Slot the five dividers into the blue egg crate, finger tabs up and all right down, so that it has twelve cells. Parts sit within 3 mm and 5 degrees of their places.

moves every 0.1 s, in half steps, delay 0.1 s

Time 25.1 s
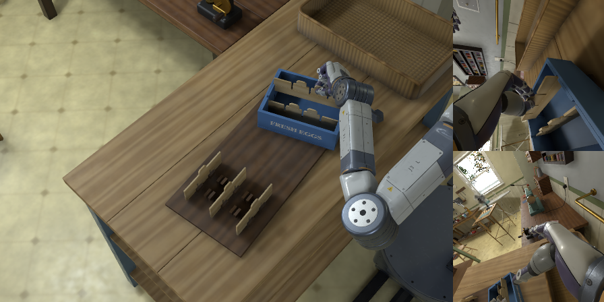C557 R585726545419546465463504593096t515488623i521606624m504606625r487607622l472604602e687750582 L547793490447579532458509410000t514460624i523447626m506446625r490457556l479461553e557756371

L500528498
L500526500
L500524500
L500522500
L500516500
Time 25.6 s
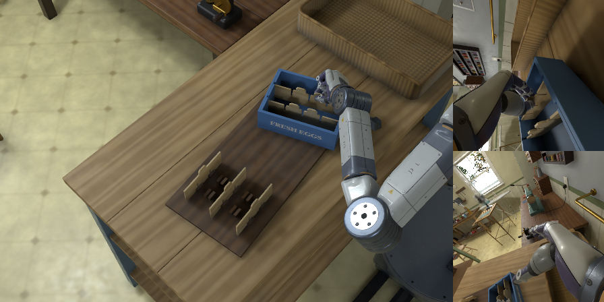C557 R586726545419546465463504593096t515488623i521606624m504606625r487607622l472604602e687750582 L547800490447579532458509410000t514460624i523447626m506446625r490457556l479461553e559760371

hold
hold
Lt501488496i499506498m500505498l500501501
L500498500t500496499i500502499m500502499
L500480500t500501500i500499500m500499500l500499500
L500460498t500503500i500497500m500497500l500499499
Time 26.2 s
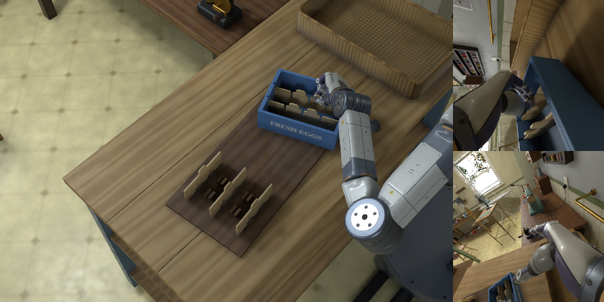C557 R586726545418546465463504593096t515488623i521606624m504606625r487607622l472604602e687750582 L547802490447579532458509410000t514461624i524446626m506445625r490457556l479462554e559761371

L495440493500496500500t500505500i500495500m500495500
L490432483500492500500t500515500i499486499m500485500r500502504l501500502
L474450459500480498500t501512500i500484499m500488500r500501503
L463478438501470496500i500490500r500502507l501500505
L468492446501476496500i500497500r500501504
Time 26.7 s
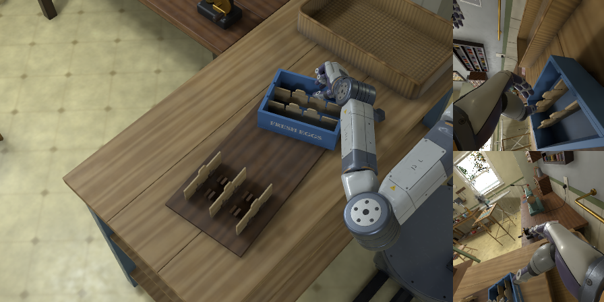C557 R586726545418546465463504593096t515488623i521606624m504606625r487607622l472604602e687750582 L544788485446579528465509407026t514473625i523433625m506432625r490458558l479461554e557749368

L481498466500486498500i500501500r500500504l500500503
L485500478500488498500i500502500r500500502l500500502
L485502480500488498500r500500502
L487502476500488498500
L484500474500488500500r500501501
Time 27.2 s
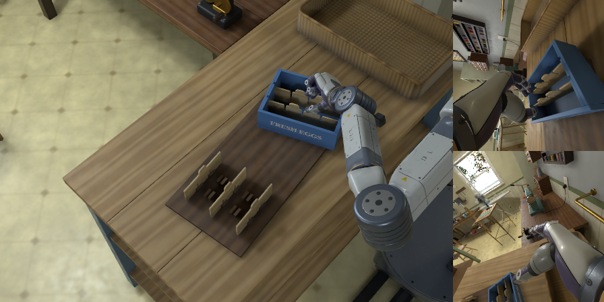C557 R586726545418546465463504593096t515488623i521606624m504606625r487607622l472604602e687750582 L538787475444581520481511402030t515476624i524431625m506430625r490459564l479461559e558734361

L476500459500482498500r500501501
L463500440499472496500r500501501
L456502427499466494500
L455502425499464494500
L453502426499464494500
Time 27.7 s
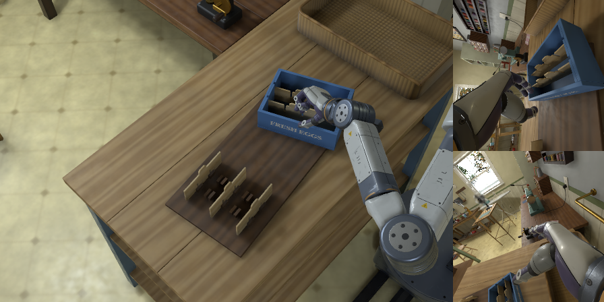C557 R586726545419546465463504593096t515488623i521606624m504606625r487607622l472604602e687750582 L530788462444582508502511401030t515476624i524431625m506430625r490460566l479461559e573748353

L453502426499464496500
L451502426499464496500
L453500426499464494500
L453500426501464494500
L453500426501464496500
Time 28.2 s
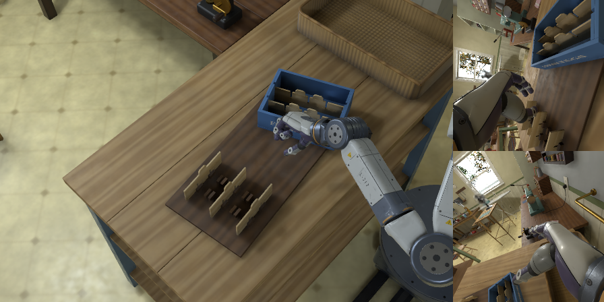C557 R586726545418546465463504593096t515488623i521606624m504606625r487607622l472604602e687750582 L518788441449585490535510407030t515476624i524431625m506430625r490460566l479461559e586756349

L451502426499464496500
L452502428499464494500e506504499
L454502430499466494500e502500500
L459500435499470496500e500502502
L466504446500474498500
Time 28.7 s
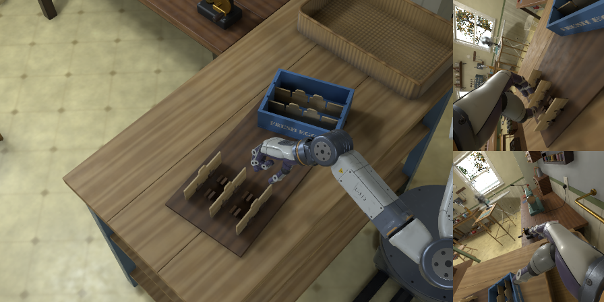C557 R586726545418546465463504593096t515488623i521606624m504606625r487607622l472604602e687750582 L506789420460588475564508424030t515476624i524431625m506430625r490460566l479461559e590759349

L471508453498478498500
L480516471498486498500
L488520486500492498500
L495516495
L500508498
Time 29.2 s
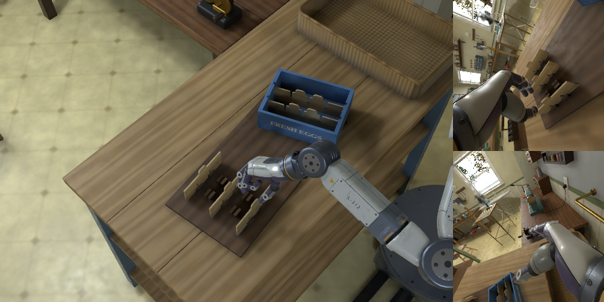C557 R586726545419546465463504593096t515488623i521606624m504606625r487607622l472604602e687750582 L499792409467589469576506436030t515476624i524431625m506430625r490460566l479461559e590760350

hold
hold
L500514500t500497500i500502500m500502500
L500530500t500495500i500505500m500505500
L500538500t500495500
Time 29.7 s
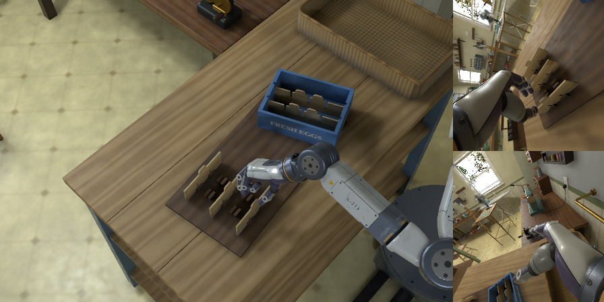C557 R586726545418546465463504593096t515488623i521606624m504606625r487607622l472604602e687750582 L499794409467589469576506436029t515475624i524431625m506431625r490460566l479461559e590761350

L500538500t500495500i500505500m500505500
L500532500500498502500t500496500i500505500m500505500
L500522500t500496500i500505500m500505500
L500512500t500496500i500505500m500505500
Lt500495500i500505500m500505500
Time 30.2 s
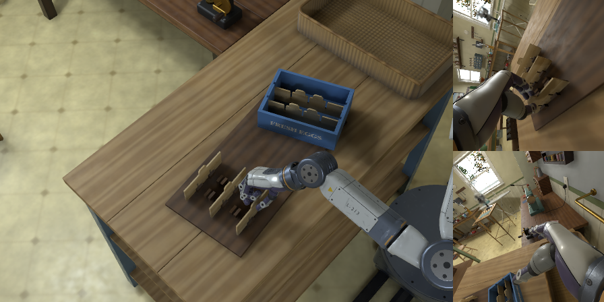C557 R586726545419546465463504593096t515488623i521606624m504606625r487607622l472604602e687750582 L499803409466589468577507436013t515468624i524440625m506439625r490460566l479461559e592764351

Lt500495500i500505500m500505500
Lt500495500i500505500m500505500
Lt500495500i500506500m500505500
L502496500t500498499i500502499m500501499
L502480500t500493497i499503498m500502498r500500499l500500499e495486495
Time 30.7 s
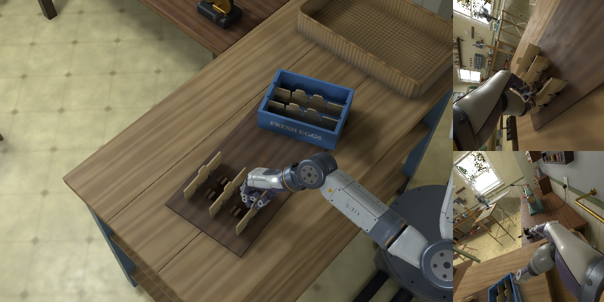C557 R586726545418546465463504593096t515488623i521606624m504606625r487607622l472604602e687750582 L499803409466589468577507436001t515462625i524446626m506446626r490460566l479461559e592764351

L500460500t501487495i498504497m500504497r500500497l500500497
L501438504t501486495i498506497m500505497l501500497
L505424507t501488496r500500497
L515414518r500500497l501499498
L523414533500498498500l501499498
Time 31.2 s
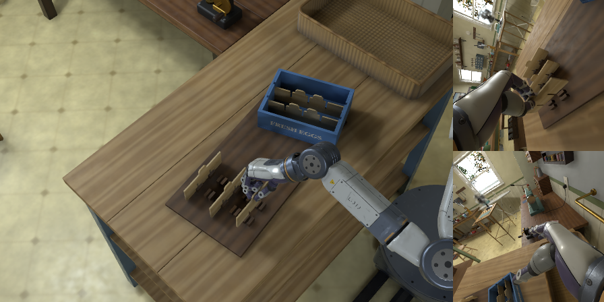C557 R586726545419546465463504593096t515488623i521606624m504606625r487607622l472604602e687750582 L500791410466589469577507436000t515461624i523446625m506446625r490460563l479461557e590760350

L538442555502496498500r500500497l500500498e458476506
L551474576502492498500i499506498l500500498e449472509
L558492585502490498500r500499497l500500498e439468514
L559496589504492497500e427454524
L559498589504492497500l500499498e412430532
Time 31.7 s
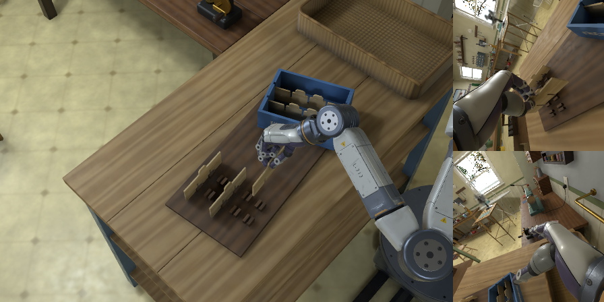C557 R586726545418546465463504593096t515488623i521606624m504606625r487607622l472604602e687750582 L511778426469590468580507440000t515461624i524446625m506446625r490460559l479460553e578753352

L556500585504492497500
L551500574504492497500t502488496r499499499
L542498559502492498500
L538496553502492498500e426334591
L543498563504492497500r500498499l500499500e434350624
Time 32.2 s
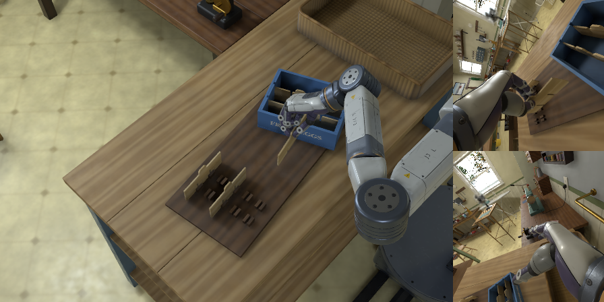C557 R585726545418546465463504593096t515488623i521606624m504606625r487607622l472604602e687750582 L525778446472591468584507446000t515461624i524446625m506446625r490459557l478459551e554724365

L551500576504492497500e442380647
L554498583504492497500e455412658
L554498583504492497500e470442649
L553498575504492497500e482462636
L548500566504494497500e492478614
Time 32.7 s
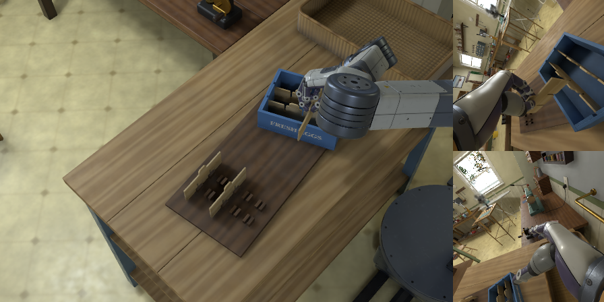C557 R585726545419546465463504593096t515488623i521606624m504606625r487607622l472604602e687750582 L538777466475592469588507453000t516461624i524446625m506446625r490457556l478458551e540694403

L540500555502494498500e499486593
L530502544
L521506531502496498500
L513512518
L507512507
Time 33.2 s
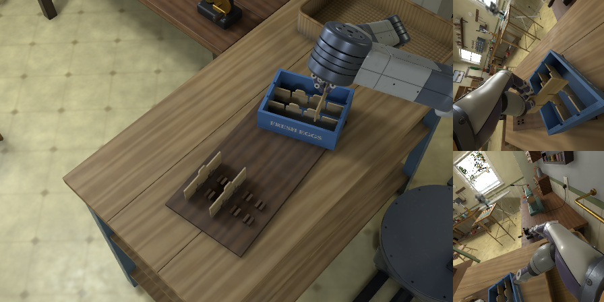C557 R586726545418546465463504593096t515488623i521606624m504606625r487607622l472604602e687750582 L548778480478593469590507458000t516460624i524446625m506446625r490457556l478458551e539691427

hold
hold
Lm499505498l501501501
hold
hold
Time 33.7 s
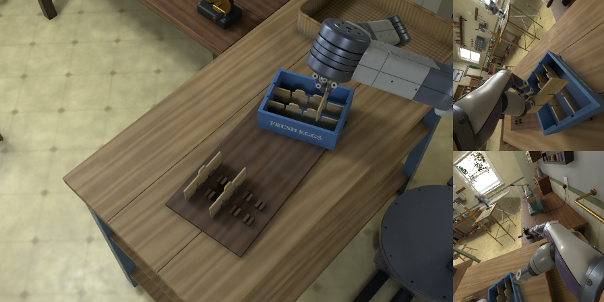C557 R586726545418546465463504593096t515488623i521606624m504606625r487607622l472604602e687750582 L549780481479593469591507458000t515460624i524446625m506446625r490457556l478459552e539691429

Ll501501501
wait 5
L498500500
L496500499 B500498500
L493500493 B500496499
L492498489 B500494498
L490498487 B500493498
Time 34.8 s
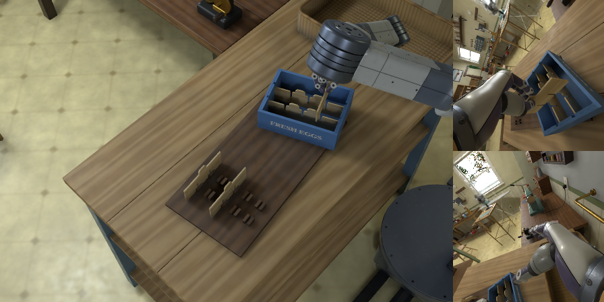C557 R586726545419546465463504593096t515488623i521606624m504606625r487607622l472604602e688750583 L549780480479593469590507458000t515460624i524446625m506446625r490457556l479460552e539692428

L488500486500498502500 B500492498
L485500480 B500490498
L483500478 B500488497
L480500477 B500487497
L480500475498498500500 B500486496
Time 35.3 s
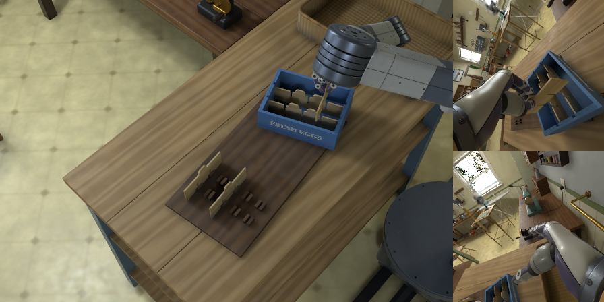C557 R590726550418546466464504593096t515488623i521606624m504606625r487607622l472604602e692750586 L549780480478593470590507458000t515460624i524446625m506446625r490457556l479460552e542692426

L478498473 B500485496
L477500471500498500500 B500484496
L477500469 B501484497
L477500469 B501484496
L475500472500498500500 B500484496
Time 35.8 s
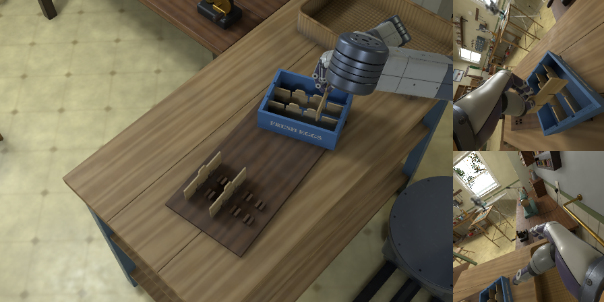C557 R598726557418546467465504594096t515488623i521606624m504606625r487607622l472604602e700750592 L549779481478593469590507458000t515460624i524446625m506446625r490457556l479460552e548694422

L477500469e506520448 B500484496
L479498471e505522446 B500484496
L479500471500498500500 B501485496
L479500473 B501486497
L480502477 B500487497
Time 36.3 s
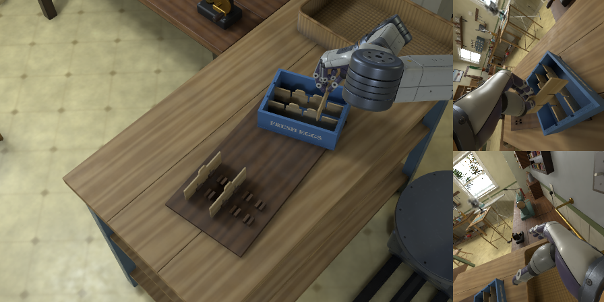C557 R605726564417546468466504594096t515488623i521606624m504606625r487607622l472604602e708750597 L549779481479593470590507458000t515460624i524446625m506446625r490457556l479460552e555698416

L484500477 B500489497
L486500478 B501490497
L487500484500498500500 B501491498
L488500488 B500493499
L492500491 B500495499
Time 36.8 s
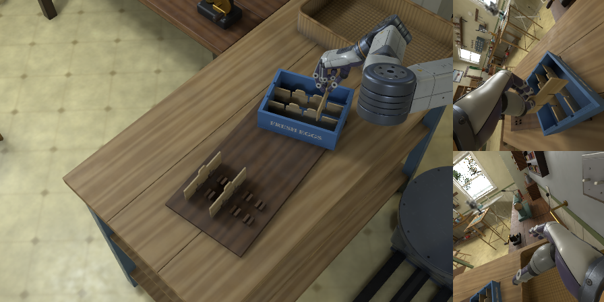C557 R611726569417546469467504594096t515488623i521606624m504606625r487607622l472604602e714750602 L549780481479593469590507458000t515460624i524446625m506446625r490457556l479460552e561703411

L497500493 B500496499
L497500494
hold
hold
hold
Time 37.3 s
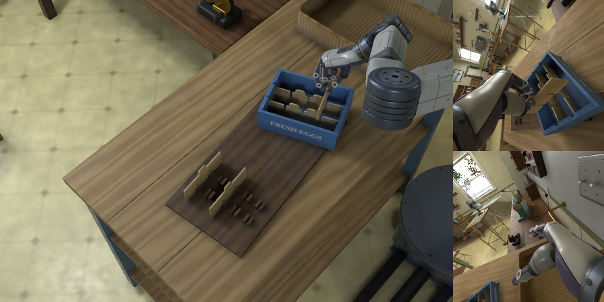C557 R612726571417546469468504595096t515488623i521606624m504606625r487607622l472604602e716750603 L549779481479593469590507458000t515460624i524446625m506446625r490457556l479460552e563705410

hold
hold
L500504500498498498500
L498510498
L496514499498498498500
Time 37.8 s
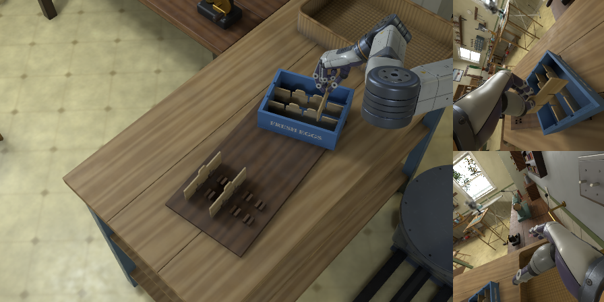C557 R612726570417546470468504595096t515488623i521606624m504606625r487607622l472604602e715750603 L549780481479593468591506458000t515460624i524446625m506446625r490457556l479460552e563704410

L498514498
L500516500
L500520500
L500516498
L497510496496500501500
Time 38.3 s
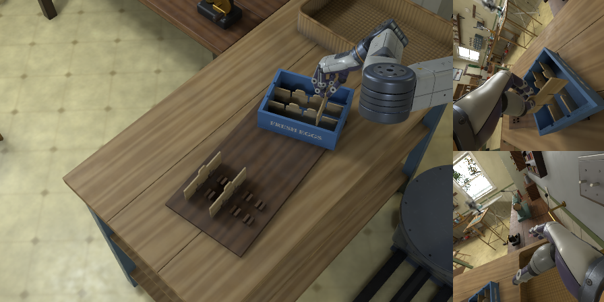C557 R612726570417546470468504595096t515488623i521606624m504606625r487607622l472604602e715750603 L549785480480592467591505459000t515460624i524446625m506446625r490457556l479460552e562704413

L500512498491500504500
L503518506487500507500
L504526511489500504500
L504534509e487488558
L502534502498500500500e493486546
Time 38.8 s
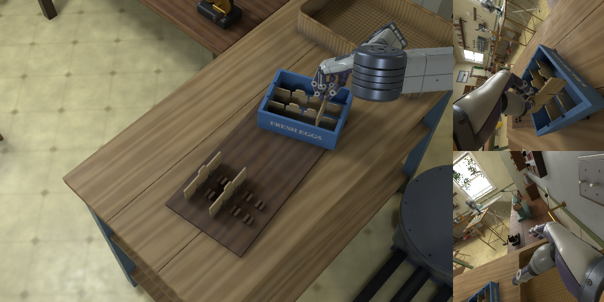C557 R612726571417546470468504595096t515488623i521606624m504606625r487607622l472604602e715750603 L549789481477589460591505459000t515460624i524446625m506446625r490457556l479460552e559702423

L502532500e495494536
L500528500e495502527
L500528500e495502527
L500526500e495500529
L500526500e495500527
